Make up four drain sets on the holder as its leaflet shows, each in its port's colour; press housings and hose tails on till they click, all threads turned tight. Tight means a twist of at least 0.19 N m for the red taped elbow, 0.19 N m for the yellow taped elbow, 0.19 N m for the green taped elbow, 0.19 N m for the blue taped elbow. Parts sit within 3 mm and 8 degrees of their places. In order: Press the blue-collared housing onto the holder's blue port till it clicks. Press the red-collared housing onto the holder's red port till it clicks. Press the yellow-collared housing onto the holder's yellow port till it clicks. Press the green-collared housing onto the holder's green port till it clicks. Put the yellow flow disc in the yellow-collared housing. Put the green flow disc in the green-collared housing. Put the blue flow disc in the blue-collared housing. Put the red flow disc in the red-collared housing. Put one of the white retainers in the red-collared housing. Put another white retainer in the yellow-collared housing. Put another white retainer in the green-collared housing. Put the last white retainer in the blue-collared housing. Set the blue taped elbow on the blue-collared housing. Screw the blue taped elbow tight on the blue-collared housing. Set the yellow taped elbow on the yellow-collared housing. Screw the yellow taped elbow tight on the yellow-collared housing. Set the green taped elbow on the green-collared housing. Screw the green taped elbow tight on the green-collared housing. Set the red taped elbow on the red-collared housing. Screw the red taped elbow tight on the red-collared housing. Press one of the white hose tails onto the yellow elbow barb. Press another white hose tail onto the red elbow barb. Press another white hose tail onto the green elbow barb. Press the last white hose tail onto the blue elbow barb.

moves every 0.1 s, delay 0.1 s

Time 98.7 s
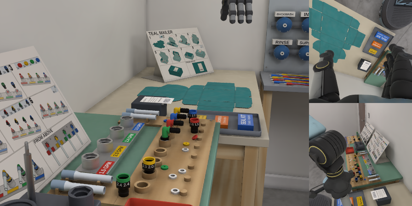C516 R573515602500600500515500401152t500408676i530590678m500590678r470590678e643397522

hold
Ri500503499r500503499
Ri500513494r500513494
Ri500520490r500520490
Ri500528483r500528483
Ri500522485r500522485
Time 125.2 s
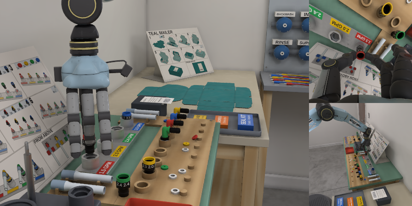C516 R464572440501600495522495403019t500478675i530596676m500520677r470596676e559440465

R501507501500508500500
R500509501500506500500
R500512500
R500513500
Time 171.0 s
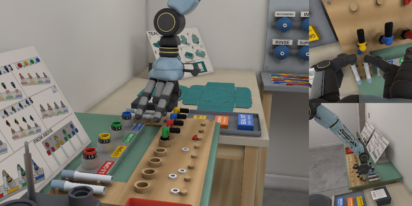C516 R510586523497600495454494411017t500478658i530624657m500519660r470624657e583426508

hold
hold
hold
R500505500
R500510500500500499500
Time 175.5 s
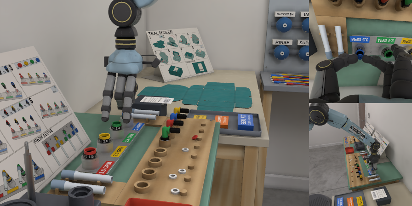C516 R479578510499600495479495402010t500482658i530595677m500514660r470597676e571437500

R500506500
hold
hold
hold
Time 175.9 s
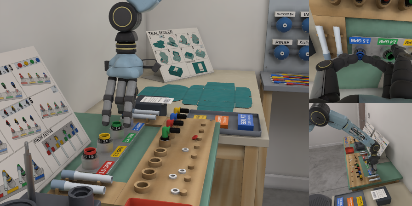C516 R480581510499600495478495402010t500482658i530595677m500514660r470597676e570439500

R500500500t500502499m500497499
Rt500500499m500499500
Rt500499500m500501500
hold
Rt500498500m500502500
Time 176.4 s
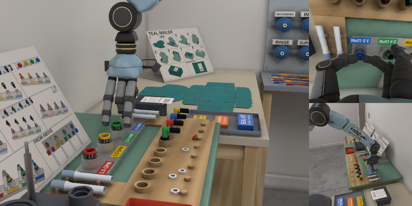C516 R479581510499600495479495402010t500481658i530595677m500515660r470597676e570439500

Rm500502500
Rt500497500m500503500
Rm500502500
hold
hold
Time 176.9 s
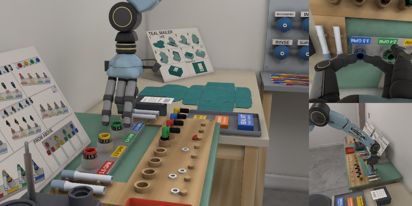C516 R479581510499600495479495402016t500479657i530595677m500518660r470597676e570439500

R500496500
R500489500
R507485496500500499500t500501500i500511494m500501500r500510494
R520489489501500498500i500517491r500516490
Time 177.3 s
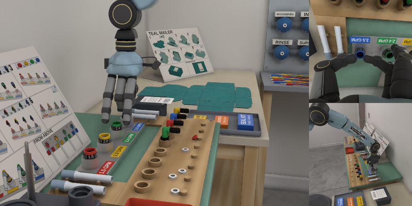C516 R479578510499600495479495402016t500478657i530595676m500518660r470597676e570438500

R533495482501499496500i500520489r500516490
R542497477500499495500i500516489r500516489
R547498475500499495500i500512491r500512491
R549500474500499494500i500509492r500509493
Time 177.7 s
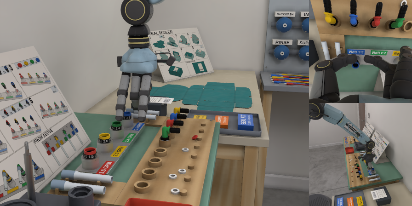C516 R494576502504600496479497402016t500479657i530616664m500519660r470617663e575429497

R549500473500499494500i500506495r500505495
R549501474500499494500r500503497
R548503475501499494500i500505496
R545507476501499494500i500503497
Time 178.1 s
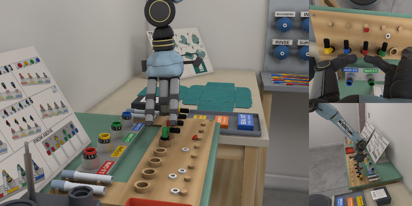C516 R514576492510599497480499402016t500479657i530623659m500519660r470624657e580419492

R536513480500499495500
R526518487500499496500
R515519492
R507515495
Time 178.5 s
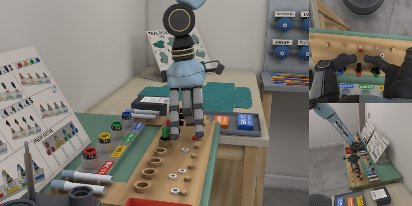C516 R527582485516599498482501402016t500479657i530625657m500519660r470624657e581416487

R502509499
hold
hold
hold
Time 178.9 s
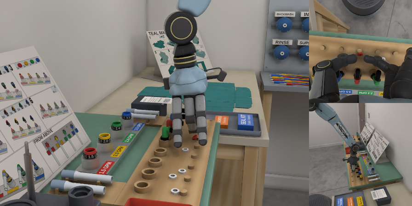C516 R528585485516599498482501402016t500479657i530625657m500519660r470624657e579419487

hold
hold
R499505500499500500500
R499510500499501499500
R500514500
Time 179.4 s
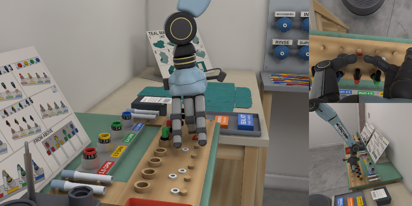C516 R528587485517599497482500402016t500479657i530625657m500519660r470624657e578419488

R500513500
R500509500
R500505501
R500502500
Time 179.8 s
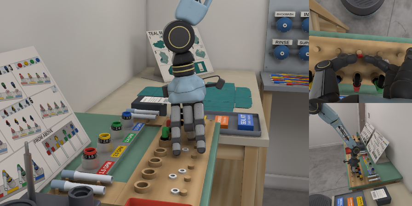C516 R528591485517598497481500402016t500479657i530625657m500519660r470624657e575423489

hold
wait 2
Rt500503501m500496500
Rt500505501m500495500
Rm500495500
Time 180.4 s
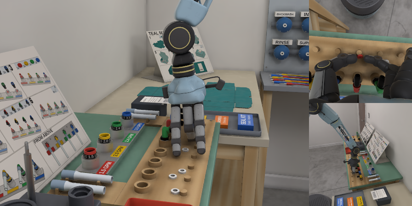C516 R528591485517598497481500402015t500479658i530625657m500518660r470624657e575423489

Rt500504500m500495500
Rt500500499i500499501m500498499
Rt500502498i500495504m500495497r500497503
Rt500503497i500493506m500494496r500493506
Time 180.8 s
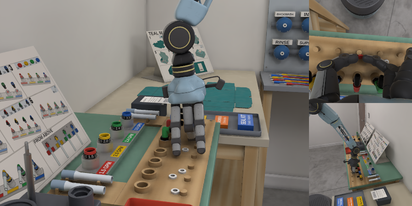C516 R528591485517598497481500402010t500482659i530625657m500515661r470624657e575423489

Rt500502498i500493506m500496497r500493506
R500498500i500492506m500497498r500492506
R500493500t500501499i500492506r500492506
R500489500t500502499i500493505r500492506
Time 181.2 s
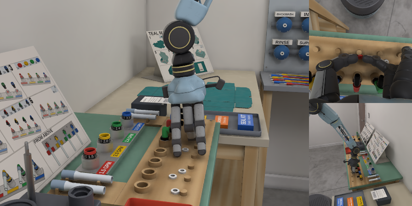C516 R528591485517598497481500402010t500481658i530615664m500515660r470617663e575423489

R500486500i500494504r500493505
R500487500i500497502
R500490500r500498501
Ri500501500
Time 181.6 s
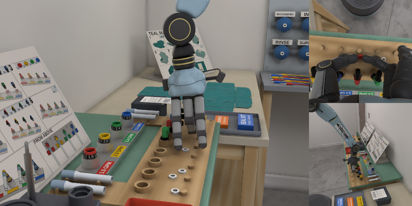C516 R528586485517598497481500402010t500481658i530609669m500515660r470609669e578420488

R500498499
hold
Ri500502498r500501499
Ri500504497
Ri500503498
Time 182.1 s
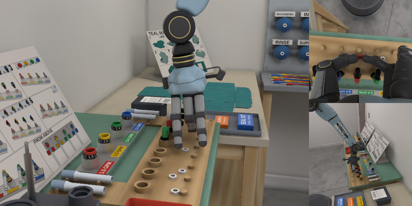C516 R528585485517598497481500402010t500481658i530611668m500515660r470609668e579419488

Ri500499500
Ri500499500
hold
R499496500i500499501
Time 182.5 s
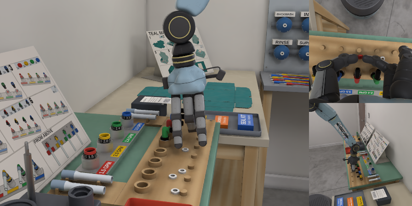C516 R528585485517598497481500402010t500481658i530612667m500515660r470610668e579419488

R497488498500500501500
R491482494500500503500
R483480488500500505500
R473483481500500507500
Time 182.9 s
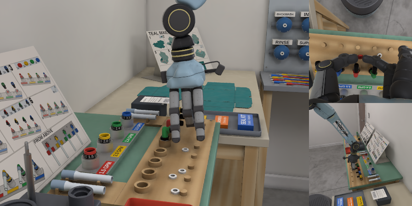C516 R526580483515599497481500402010t500481658i530611668m500515660r470610668e581416487

R464489475500500510500
R459495471500500512500
R456498470500500512500
R456499470501500512500r500500501
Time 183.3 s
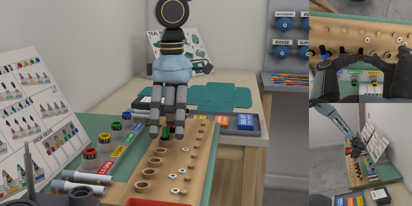C516 R511576473501600497481497402010t500482658i530610668m500515660r470610668e581414482

R456500470501500513500i500499501r500498502
R456500469500500513500t500503498i500497501m500496498r500495503
R456501470500500513500i500497502m500495498r500495503
R455500470500500513500i500496503r500494504
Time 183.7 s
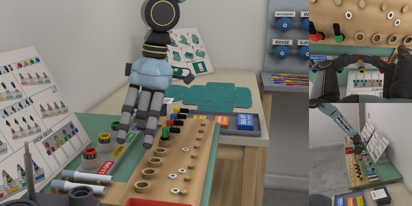C516 R490576459483598497482494402010t500482658i530608670m500515660r470606670e575418471

R456501469500500514500i500493504r500492504
R458501471501500513500t500504498i500495503m500494497r500494503
R461501474501500512500i500498501r500496502
R466502477500500511500i500497501r500496502
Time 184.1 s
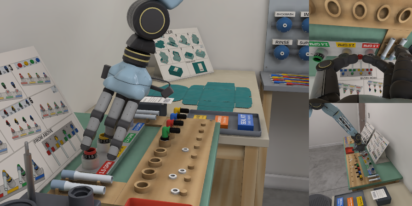C516 R475576448469595498483492402010t500482658i530602673m500515660r470599674e571421462

R473503482500500509500
R481504488500501507500
R488504493i500496502r500498501
R495504496500500502500i500495502
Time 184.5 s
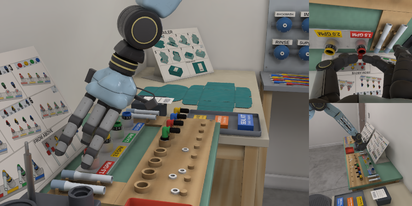C516 R465577441459591498483490402010t500482658i530599674m500515660r470596676e567425453

Ri500496502
Rt500502499i500502499m500497499r500504498
Ri500508496r500509495
Ri500510494r500511494
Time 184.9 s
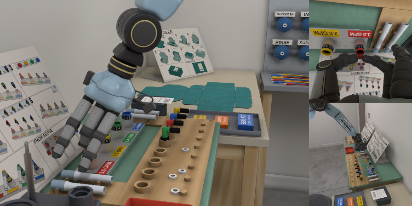C516 R464578440458591497483489402010t500482658i530597675m500515660r470597676e566426452

Ri500510495r500510495
hold
Ri500504497r500504498
hold
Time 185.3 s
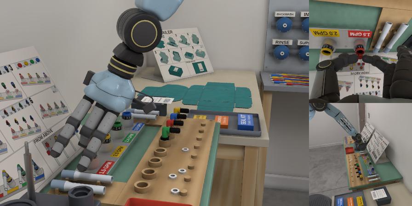C516 R464578440458591497483489402010t500482658i530609669m500515660r470609670e567426452

R500502500i500502499r500502498
R501505499
R501506499
R501505499
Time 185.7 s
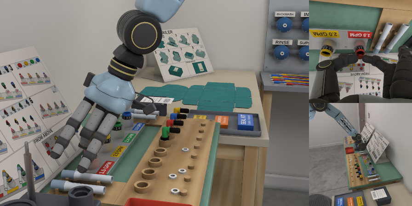C516 R464579440458591497483489402010t500482658i530611668m500515660r470610668e566426451

R500503500i500502498
hold
hold
Rt500501500i500500501m500498499
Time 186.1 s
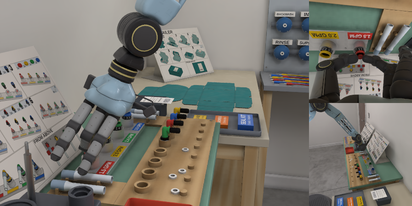C516 R464580440458591498483490402010t500482658i530612667m500515661r470611667e566427451

Rt500500501m500499500
Rt500499500i500498502m500501500
hold
Rt500498500m500502500
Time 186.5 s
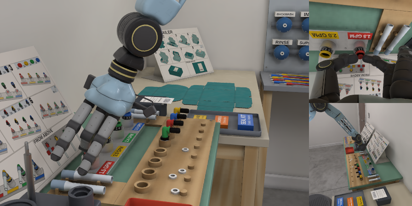C516 R464580440458591498483490402010t500482658i530612668m500515661r470611667e566427451

Rt500497501m500502500
Rt500495501m500503500
hold
Rt500495501
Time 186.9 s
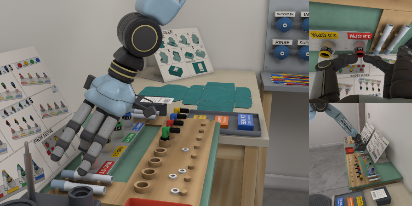C516 R464580440458591498483490402014t500480657i530611668m500518661r470611667e566427451

hold
R500497500
R500489500t500497501
R503485498500505500500t500500501i500504497r500504497
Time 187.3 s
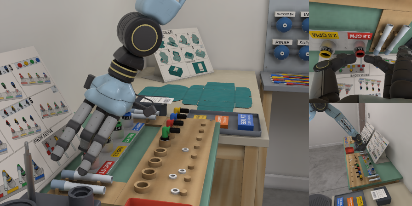C516 R464580440458591498483490402019t500477658i530611668m500519661r470611667e566427451

R507488495500514498500t500502500i500506495r500509494
R511495491500522497500t500503500i500511491r500511492
R513498489500527496500r500508493e507499444
R514499490500530496500i500508494r500505496e507502445
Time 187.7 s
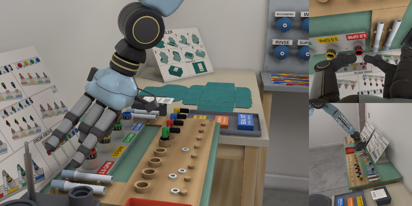C516 R467576438461592505463490408017t500478658i530618662m500519661r470620661e569424441

R515498490500532496500i500504496m500500499e507505451
R515500489499533496500i500502498r500502498e506507456
R516500489499533496500i500502498
R515499490498533496500
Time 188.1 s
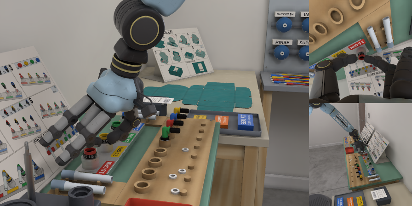C516 R474575435471594519426491433017t500479658i530621660m500519660r470624658e572425422

R515500490497533496500r500501499
R515500490497533497500
R516500490497532497500
R516500490497532497500
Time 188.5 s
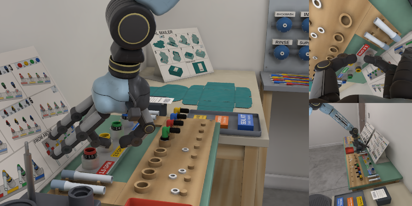C516 R480575431486596525404492474017t500479658i530623659m500519660r470624657e573428411

R515499491496532498500
R515500491496532499500
R516500491496532499500
R516500491495532500500
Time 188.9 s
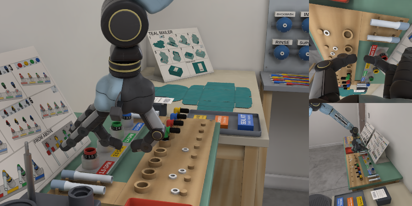C516 R487575427498597523402494520017t500479658i530623659m500519660r470625657e574430406

R515500492495532500500
R516500492496532501500
R516500491496532501500
R517500491496532501500
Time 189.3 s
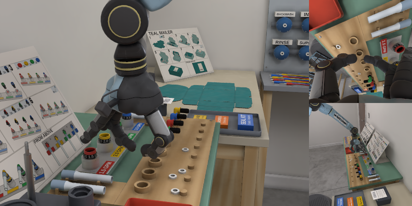C516 R494575423506599515421495562017t500479658i530623659m500519660r470625657e575430403

R517500492496532502500
R517501492496531503500
R516501491497531503500
R517503492497532503500e510495489
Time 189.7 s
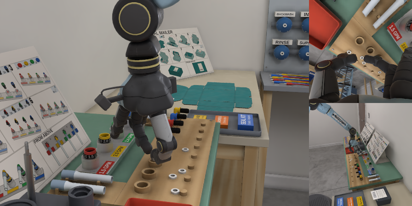C516 R501576420507600506457497590017t500479658i530623659m500519660r470625657e578428402

R517505491498532503500
R517507491498531504500
R516510491499530504500
R515514493499528503500
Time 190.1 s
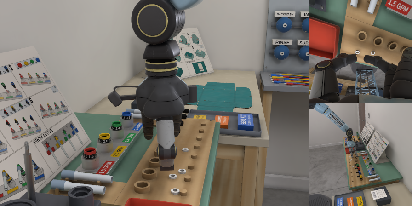C516 R507578416504600501501499600017t500479658i530623659m500519660r470625657e583426397

R511517494500522503500
R508517497500514502500
R505514498500507501500
R502510499
